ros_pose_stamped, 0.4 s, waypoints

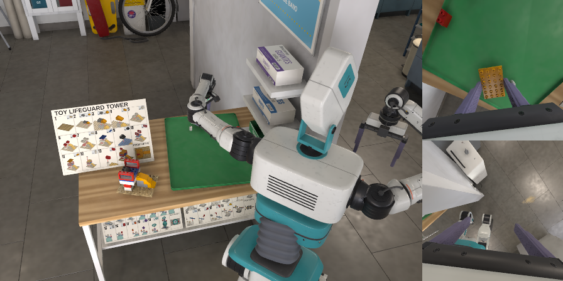R 330 -174 303, 0 0 -100, 0 -100 0, 128. L 441 689 46, 1 12 -99, -100 8 0, 63. Base. Camera -912 -221 1246, 65 41 -64, 54 -84 2
right_pose: {position: {x: 0.3303, y: -0.1738, z: 0.3031}, orientation: {x: -1.000, y: 0.000, z: 0.000, w: 0.001}}
right_gripper: {position: 0.1280}
left_pose: {position: {x: 0.4411, y: 0.6893, z: 0.0459}, orientation: {x: -0.675, y: 0.735, z: 0.043, w: 0.046}}
left_gripper: {position: 0.0626}
base: {forward: 0.0000, left: 0.0000, turn_left: 0.000}

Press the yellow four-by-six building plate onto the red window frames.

right_pose: {position: {x: 0.3296, y: -0.1736, z: 0.3034}, orientation: {x: -1.000, y: 0.000, z: 0.000, w: 0.001}}
left_pose: {position: {x: 0.3135, y: 0.6940, z: 0.1315}, orientation: {x: -0.835, y: 0.546, z: 0.050, w: 0.031}}
left_gripper: {position: 0.0526}
base: {forward: -0.0001, left: 0.0001, turn_left: 0.000}
